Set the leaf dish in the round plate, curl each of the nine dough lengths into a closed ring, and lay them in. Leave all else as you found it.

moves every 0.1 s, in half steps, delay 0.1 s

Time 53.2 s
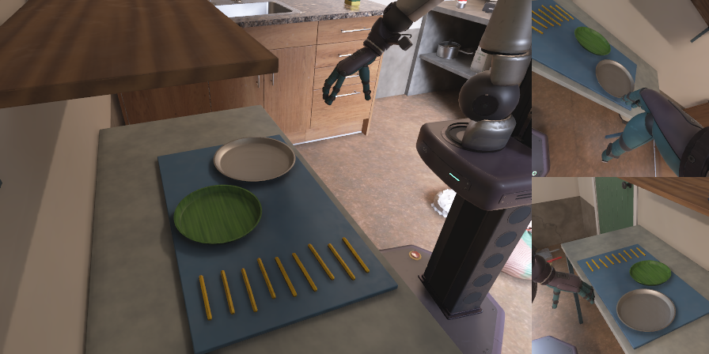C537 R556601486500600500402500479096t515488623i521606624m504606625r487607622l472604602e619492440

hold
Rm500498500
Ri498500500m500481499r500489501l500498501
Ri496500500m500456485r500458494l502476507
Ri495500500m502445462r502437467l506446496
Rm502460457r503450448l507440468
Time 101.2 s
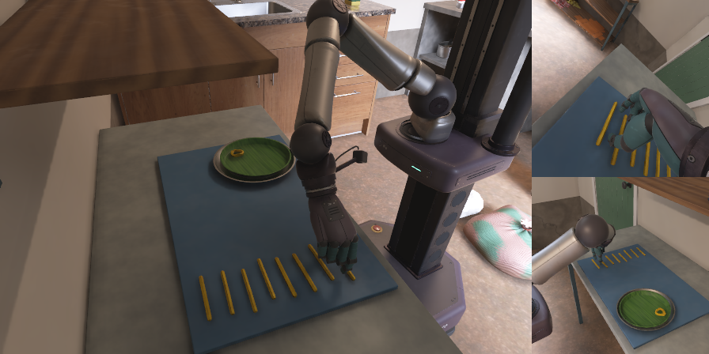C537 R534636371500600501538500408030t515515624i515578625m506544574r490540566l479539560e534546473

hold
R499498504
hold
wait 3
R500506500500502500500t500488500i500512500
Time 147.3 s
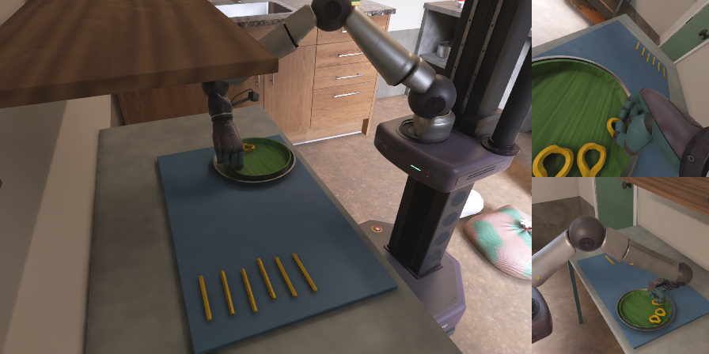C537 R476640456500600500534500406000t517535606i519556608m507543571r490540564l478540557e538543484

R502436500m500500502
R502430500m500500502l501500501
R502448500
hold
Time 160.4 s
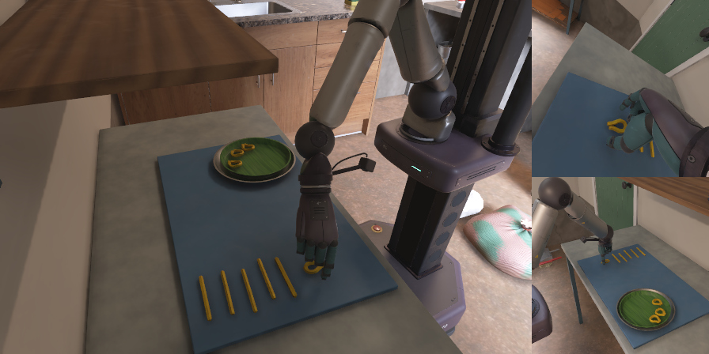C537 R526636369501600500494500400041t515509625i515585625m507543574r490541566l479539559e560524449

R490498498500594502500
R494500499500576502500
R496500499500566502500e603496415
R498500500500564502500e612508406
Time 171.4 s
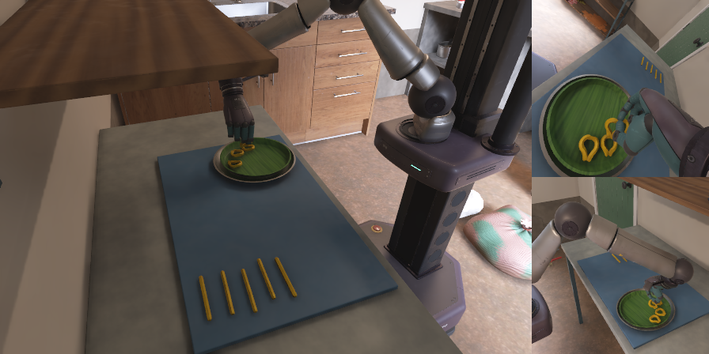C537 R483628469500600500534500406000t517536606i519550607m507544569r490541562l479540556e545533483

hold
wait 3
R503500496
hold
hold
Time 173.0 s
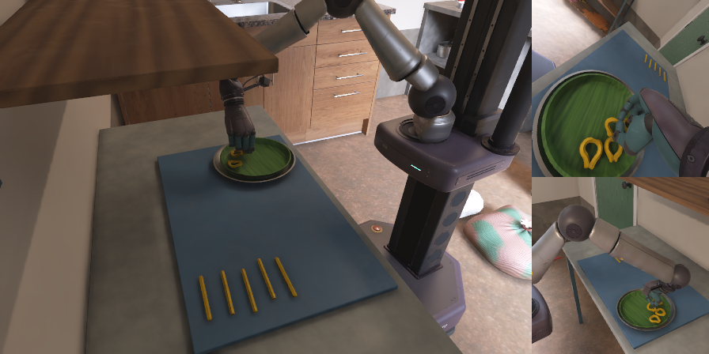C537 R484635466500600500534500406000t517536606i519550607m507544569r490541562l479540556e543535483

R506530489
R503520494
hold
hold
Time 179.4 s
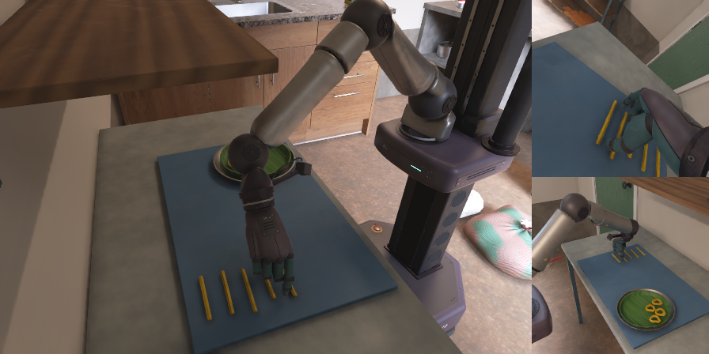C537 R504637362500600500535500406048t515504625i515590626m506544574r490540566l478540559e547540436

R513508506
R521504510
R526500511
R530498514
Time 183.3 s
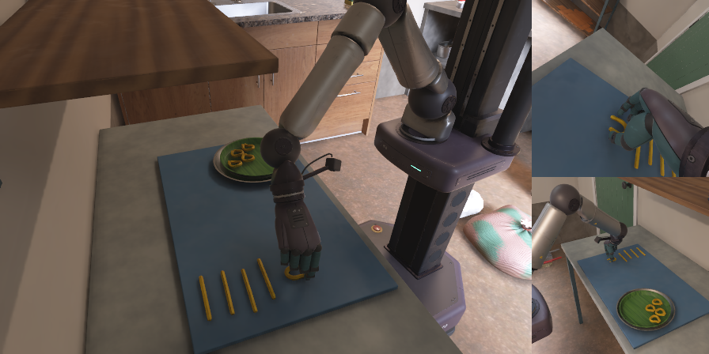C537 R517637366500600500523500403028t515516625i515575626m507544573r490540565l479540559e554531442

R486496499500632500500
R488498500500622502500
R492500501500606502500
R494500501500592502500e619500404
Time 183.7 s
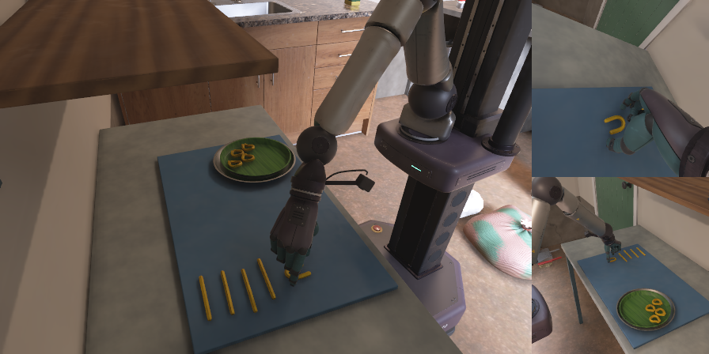C537 R515636365501600501455501411043t515507624i515586625m506544575r490540566l479540559e568524437

R494502499500588502500e632522386
R496504499500586502500
R498506500499582504500e653570373
R500504500499558504500
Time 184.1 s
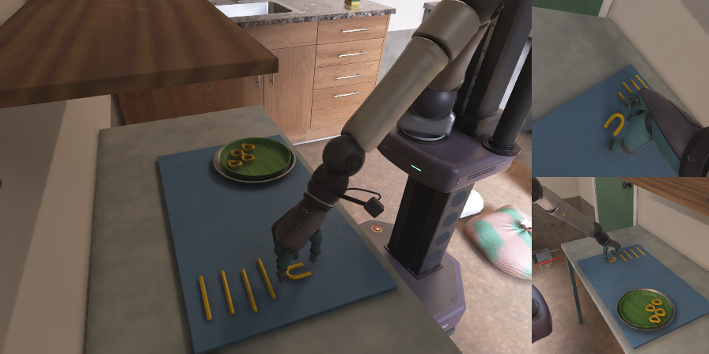C537 R514638365501600500414501449043t515507624i515586625m506544575r490540566l479540559e594528414

R500502500501532504500
R500502502502512502500
hold
hold
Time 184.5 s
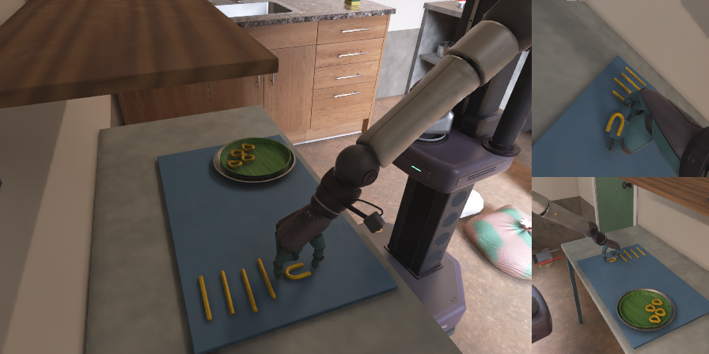C537 R514639365500600500408500462043t515507624i515586625m506544575r490540566l479540559e602533408

hold
hold
R500490502t500511500i500488500
R500482502500496500500t500505500i500495500m500500499
R503480505500472498500t500504500i500497500
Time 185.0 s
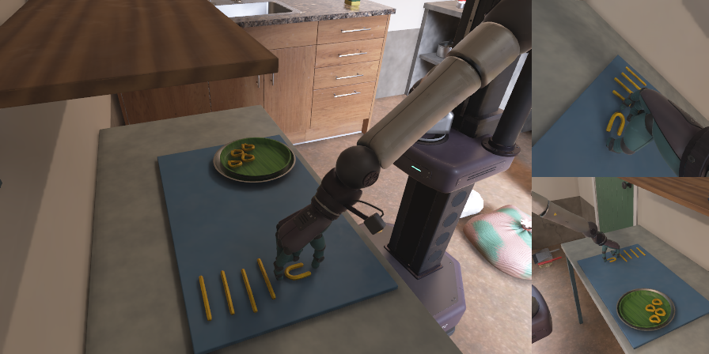C537 R514639365500600500408500462039t515510624i515584625m506544575r490540566l479540559e603534408

R505484507500446498500t500503500i500496500
R505490507500428500500t500503500e363432618
R505490505498422502500t500504500m500500501e360450623
R509490504498420502500t500501500e372472613
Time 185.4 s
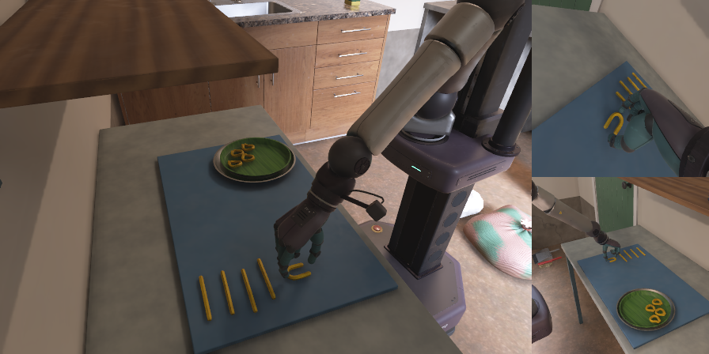C537 R514637366501600501419501442030t515516624i515577625m506544574r490540566l479540559e590526419

R509492504498414500500t500505500i500494499m500500499e380492604
R509492504498402500500t500501500i500498500m501500500e385508595
R509494506498390500500t500505499i500494499m500500499r500500499l500500499e390524578
R509496506496380499500t500499500i500502500m500500501r500500501l500499500e401538555
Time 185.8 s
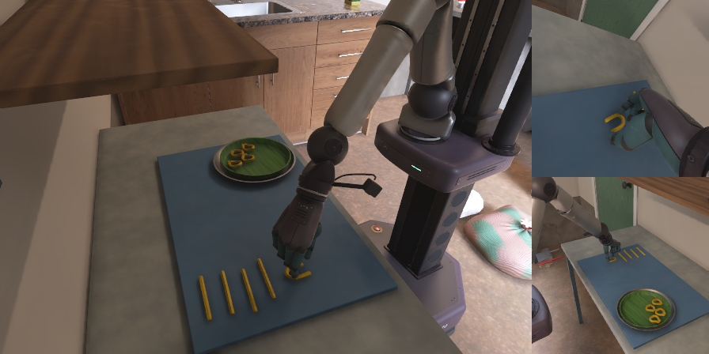C537 R516636366500600502456501410024t515519624i515573625m506543573r490540566l479540559e570523436

R511498508496376497500t500499500
R509502508498390498500r500500501l500500501
R508504510498412498500
R505508507500444498500
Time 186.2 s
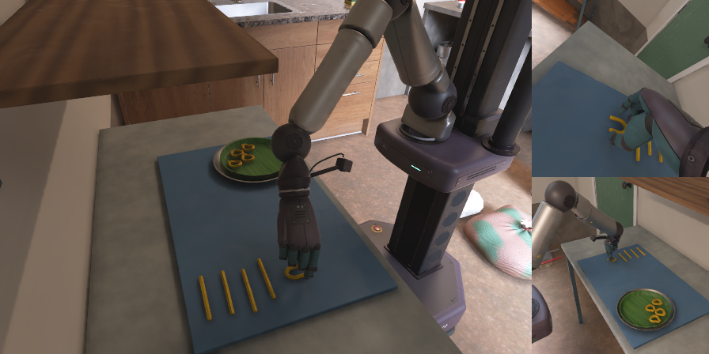C537 R517636367499600500521500402025t515519624i515574625m506543574r490540566l479539559e555529443

R503512505
R502512502
R502512502
R502508502
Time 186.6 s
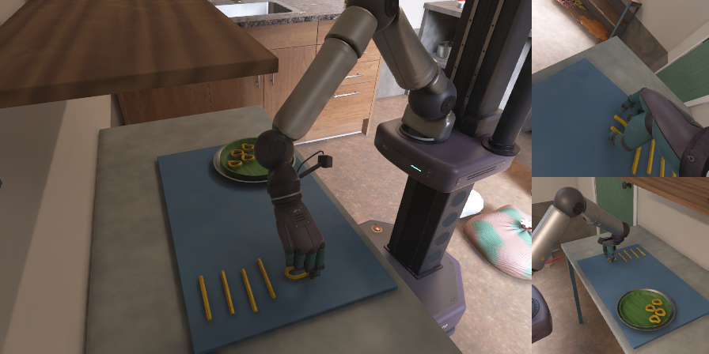C537 R518638367500600500544500410025t515519624i515574625m506543574r490540566l479539560e550534442

hold
hold
hold
R502498502t500506500i500495500
R504498503t500512500i500489500
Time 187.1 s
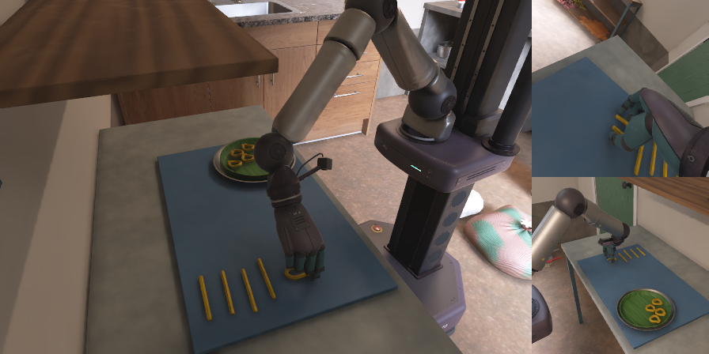C537 R518639367500600500544500410025t515519624i515574625m506543574r490540566l479539560e550534442

Ri500489500
Rt500504500i500495500
Rm500500499r500500499l500500499
hold
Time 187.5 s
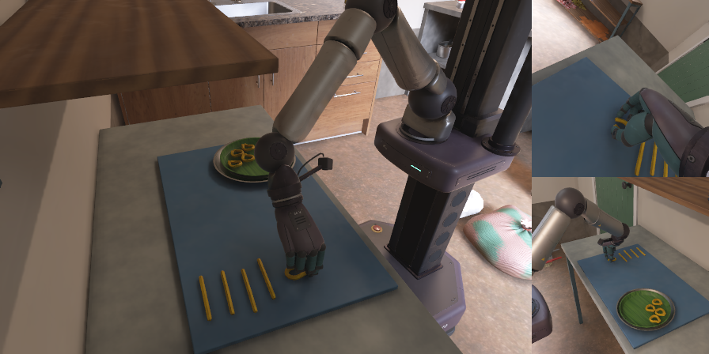C537 R518639367500600500544500410011t515529624i515565625m506543574r490540566l478539559e550534442

Rr500500498
Rt500501500m500500499
Rl501500499
hold
Ri500499500
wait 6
R502498502498500500500t500502500i500499500m500500499
R502496502i500498500r500501499l500500499
Rm500500498
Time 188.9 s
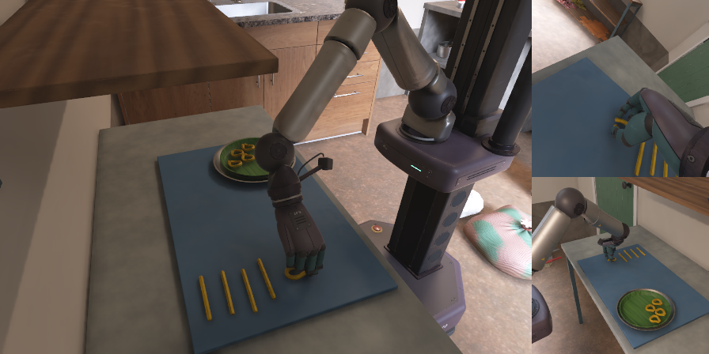C537 R518639367500600500544500410009t515530624i516564625m506543572r490540564l479539558e550534442

R500498502t500502500i500498500
Rr500500499
Rt500502500i500498500
Rt500502500
Ri500498499
Rt500502499i500498499
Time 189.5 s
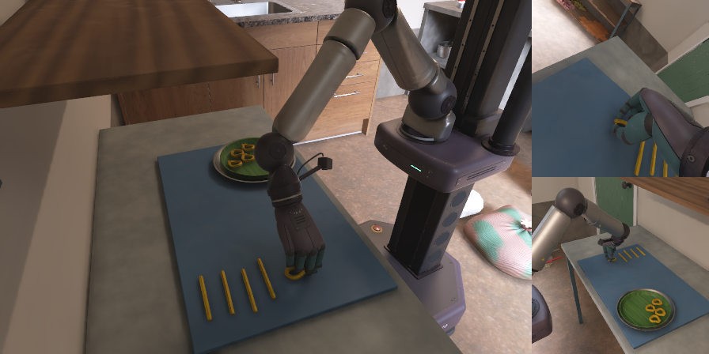C537 R518639367500600500544500410004t515533624i516560625m506543570r491540563l479539557e550534443

hold
Rt500501500
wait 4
Rt500499500i500500501m500500501r499500500
hold
Rr500500501
Rt500501500
Rl500500501
hold
Ri500499500
hold
Rm500500501
hold
Rt500501500
R502498500
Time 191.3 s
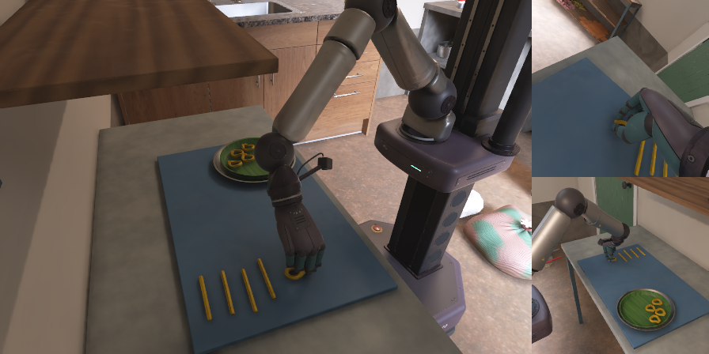C537 R518639367500600500544500410000t516535624i516558626m506543572r490540564l479539558e550534443

R502492500t499494501i499506501r500500501
R500484500500506502500t499481501i499519501m500500501r500500502l500500501
R496482499500542502500t499474500i499526500m500500502l500500502
R492484497500584500500t500479500i500521499
R491490496500620500500
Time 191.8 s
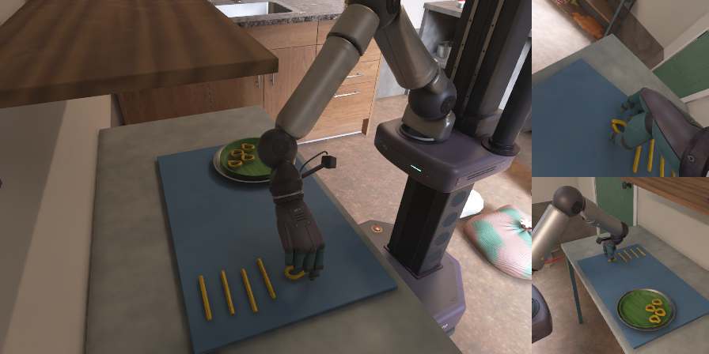C537 R517637367500600500526500404036t514512625i515583626m506543574r490540566l478539560e554530444

R489494496500632500500
R488498498500624500500
R492500501500608502500
R494502501500594502500
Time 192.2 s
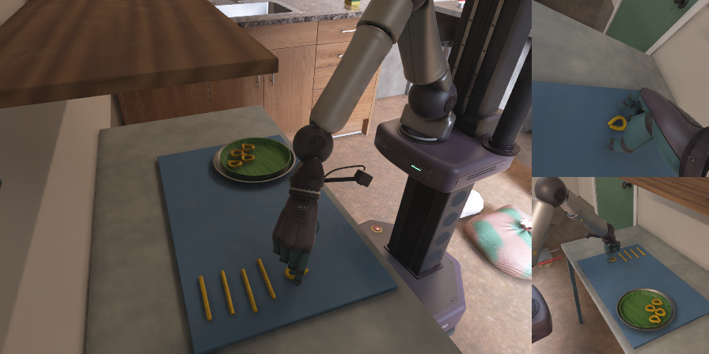C537 R516636366501600501464501407043t515507625i515586626m506543574r490540566l478539560e564524441

R496504501500588502500e622504396
R498506500500584502500
R498506500500578502500e642544379
R500504498499558504500
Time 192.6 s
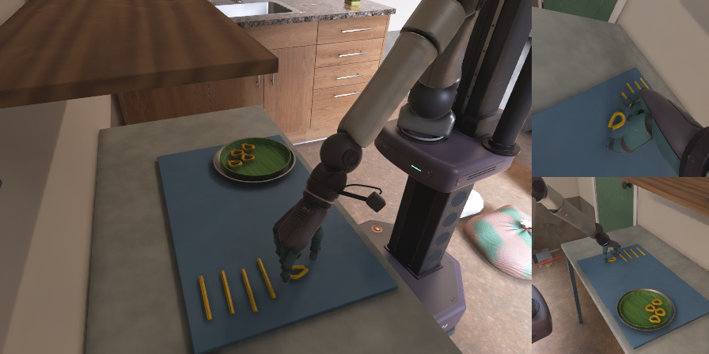C537 R515638366501600500423501436043t515507625i515586626m506543574r490540566l478539560e583524425

R500502500
R500502500
hold
R500502502
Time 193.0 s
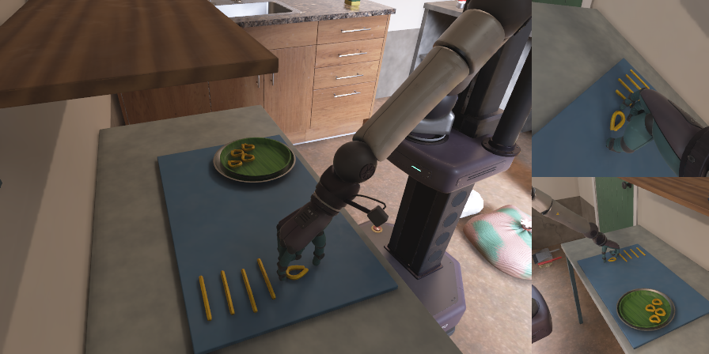C537 R515639366500600500412500452043t515507625i515586626m506543574r490540566l478539560e597529413

hold
hold
hold
R500500502500514500500t500508500i500490500
R497498504500530500500t500509500i500489500
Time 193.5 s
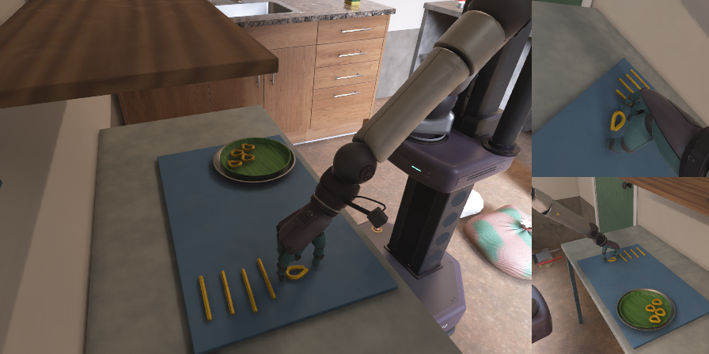C537 R515639366500600500411500454040t515509625i515584626m506543574r490540566l478539560e598530412

R495498503500540500500t500509500i500489500
R495498503500542500500t501509500i500489500
R496496501500530500500t500509500i500494500
Rt500504500
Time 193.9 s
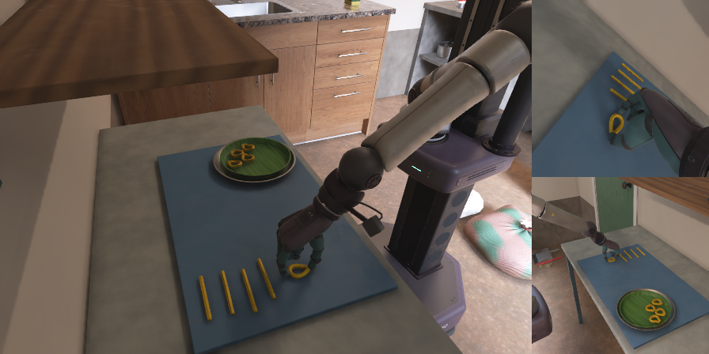C537 R514639366500600500403500474022t515520625i515571626m506543574r490540566l478539560e609539403

R500498502t500502499i500494499m500500499r500500499l501500499
Rt500502499i500493499m500500498r500500498l501500498
Rm500500497l500500497
Rr500500498
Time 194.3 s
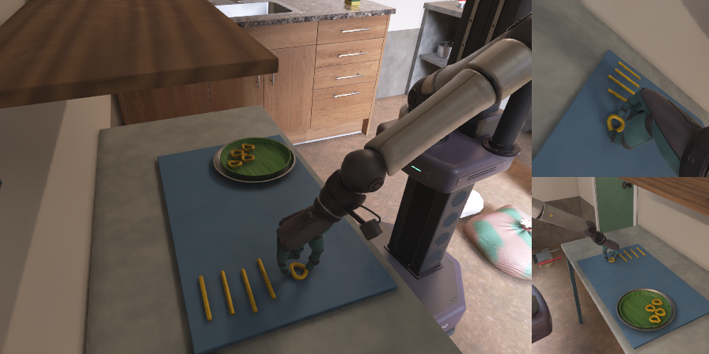C537 R514639366500600500403500476017t515523624i515566625m506543573r490540564l479539558e610540402

Ri500498500
Rt500502500i500498500m500500499
hold
Ri500498500
R502496502t500499500i500501500
R502494502t500494500i500509500m500500502r500500501l501500501
R502488502t500487500i500517500r500500502l501500502
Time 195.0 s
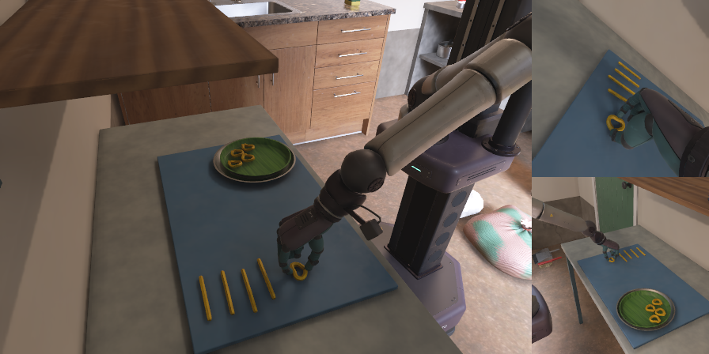C537 R514639366500600500403500476015t515524624i515565625m507543570r490540563l478539557e610540402

R500482502t500487500i499518500m500500502l500500502
R500482502i500512500m500500503r500500502l500500502
R500486502i500505500
hold
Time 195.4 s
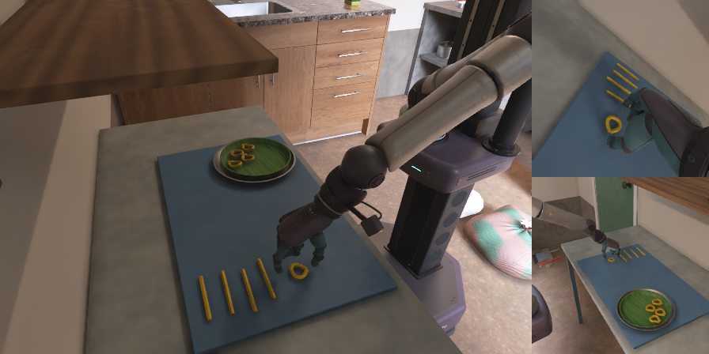C537 R514636366500600500403500476039t515510624i515584625m507543574r490540566l479539559e611539403

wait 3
Rt500497501i500503501
Rt500491501i500510501
Rt500484500i500517499
Rt500483498i500517497
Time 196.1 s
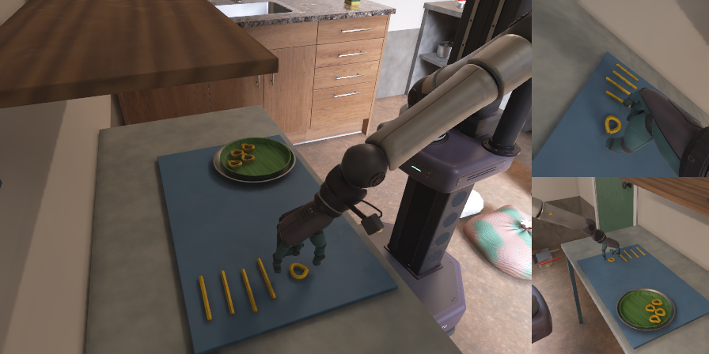C537 R514636366500600500403500476049t515503625i515592626m507543575r490540566l479539560e611539403

Rt500488498
hold
hold
hold
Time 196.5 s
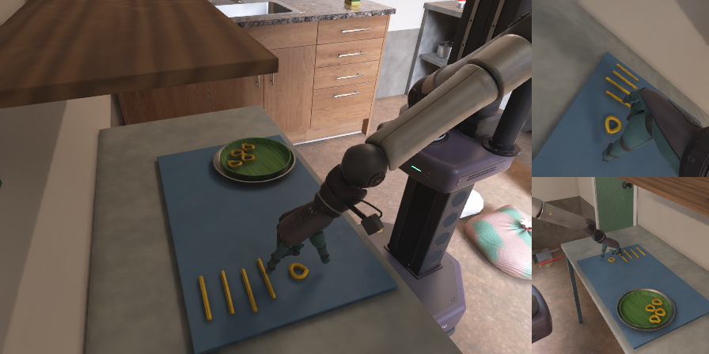C537 R514636366500600500403500476071t515488623i515606623m507543575r490540566l479539560e611539403

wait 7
R497500504498502500500t500506501i500494502
R495500503t500516501i500481497
R493502503t500515500
R493504503t500512495i500487491
R493506503t500510488i501488485
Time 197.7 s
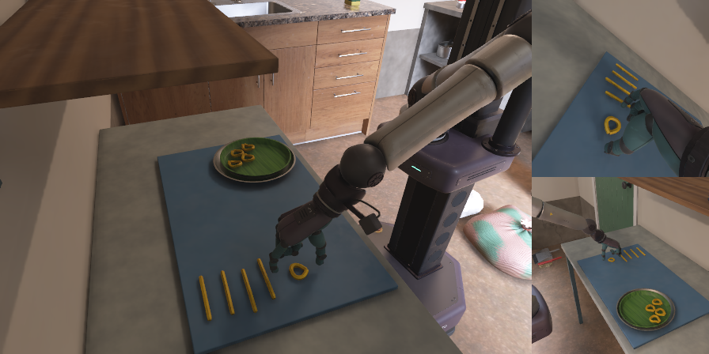C537 R513636366500600500403500477046t515504624i515587621m507543575r490540566l479539560e610539403

R493508505t501510484i501489488
R493510503500500502500t501509487i501490493
R495512503t501512493i501491499
R498514502t501511498i502488500
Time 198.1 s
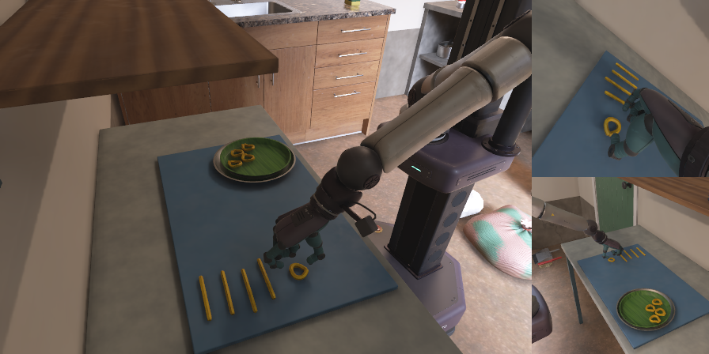C537 R512638366500600500403500477027t516516608i516573608m507543575r490540566l479539560e608540402

R500516502t501511500i500495500
R500516502t501507500i501495500
R500518502t500505500i500497500
R499516504t500500499i500498499
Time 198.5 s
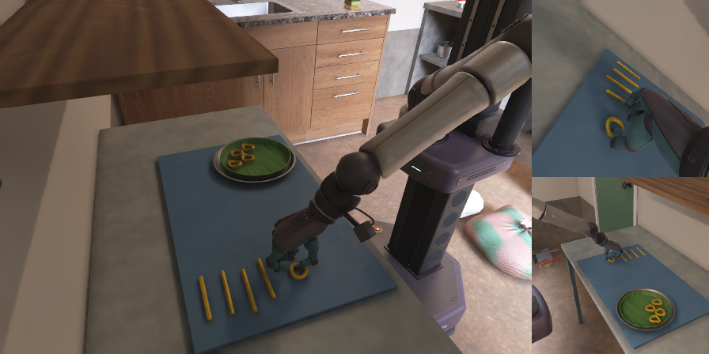C537 R511641366500600500403500477011t517528607i517565608m507543575r490540566l479539560e608541401

R502514502i501495498m500500498r500500499l500500499
R502508502t500502500i500499500m500501500r499500500l501500500
Rt500500499i500499500l501500500
Rt500503499i500497499m500500498r500500498l500500498
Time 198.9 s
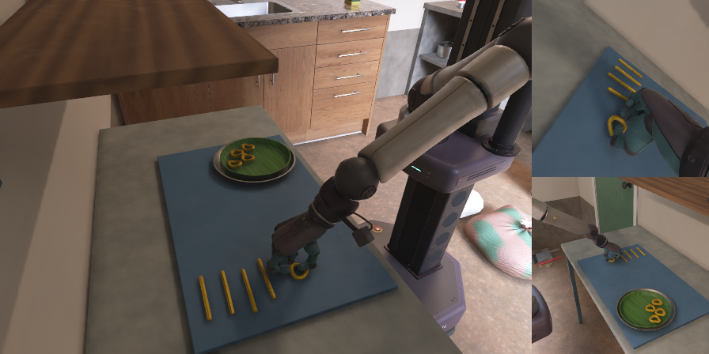C537 R511643366500600500403499477007t517530606i518560607m507543573r490540565l479539559e607542401

Rt501500500i500499500m499500500r500500501l499500500
Rt501502500i501498499m500500499r500500499l500500499
Rt500501501i499503501m500500502r500500501l500500501
Rt500504501i500496501m500500501
Rt500504501i500496501r500500501
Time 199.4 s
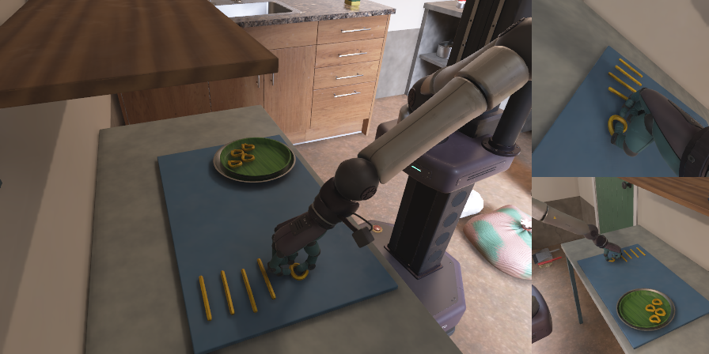C537 R511643366500600500403500477004t518532605i519559607m506544573r490540565l478539559e607542401

Rt500504500
Rt500503500i501495500
Ri501495500
Rt500502500i501495499
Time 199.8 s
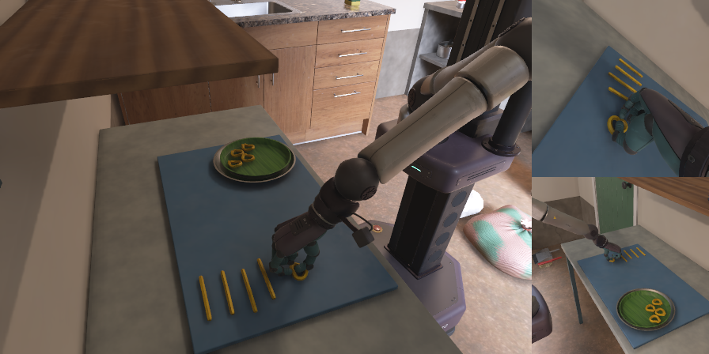C537 R511643366500600500403500477000t518536606i519555608m506543574r490540566l478539559e607542401

Rt500503500i501495499
Rt500504500i501495499
Rt500505499i500499499
Rt500502498i500498498
Rt500503498i500496498m500500498r500500498l501500499
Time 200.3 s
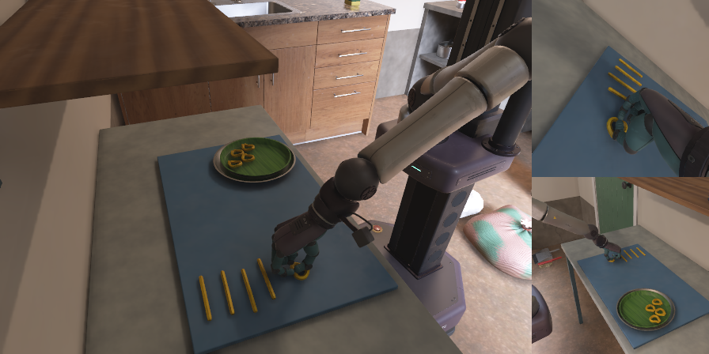C537 R511643366500600500403499477000t518538607i520552609m506543574r490540566l478539559e607542401

Ri500496498m500500497r500500497l501501498
R502488502500498500500m500500497
R501468504500494500500m500500497r500501498l500500498
R500444512500482500500r500501498
R497424528500470500500l500500499
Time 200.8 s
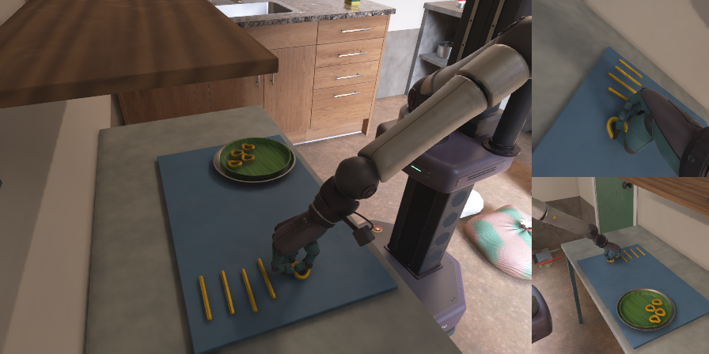C537 R512641366500600500403500475000t517538607i519552608m506544570r490541563l479540557e606539403

R493424552500460500500
R489436573500456500500
R488454589500454500500
R487470597500452500500e404426651
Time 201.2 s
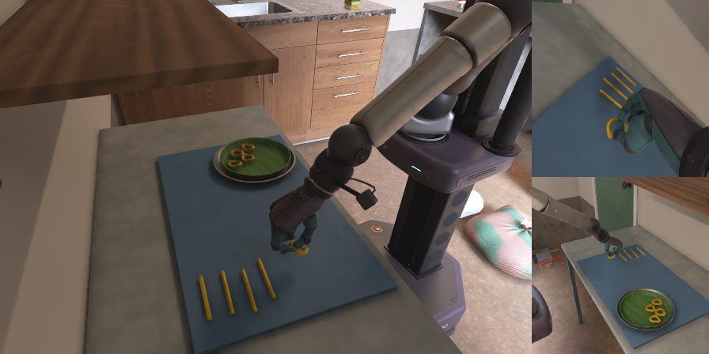C537 R511631373500600500409500458000t517538607i519551608m506544569r490541562l478540556e598526417

R487480597498454500500e411446645
R487488593500456500500
R488494591500458500500
R487496595500458500500
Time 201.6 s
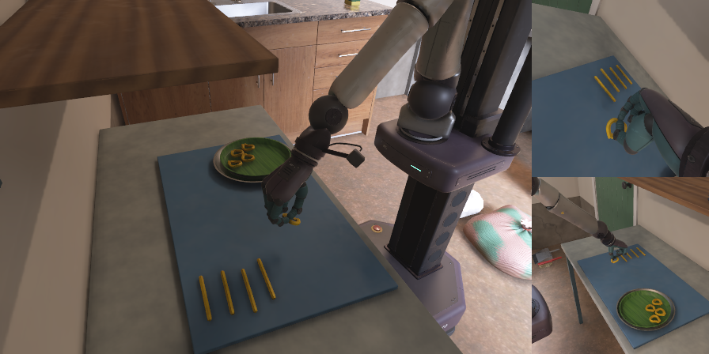C537 R508627390500600500425500433000t517538607i519551608m506544569r490541562l479540556e581514446

R486496601500456500500
R485496605498454500500
R485498607498452502500
R484498609498452502500
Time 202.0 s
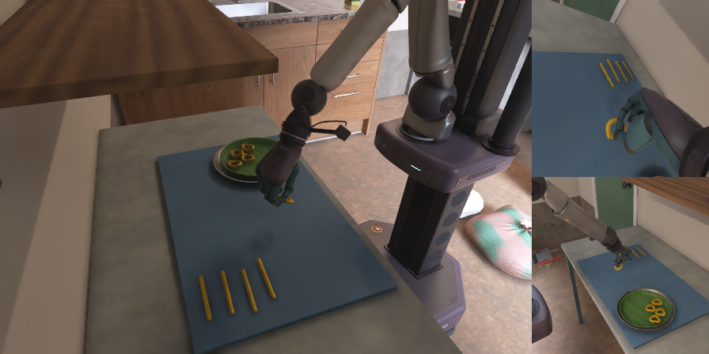C537 R506627406500600500444500417000t517538607i519551608m506544569r490541562l479540556e574513461

R484500609500450500500
R485500607500452500500
R487502607500452500500
R487500607500452500500
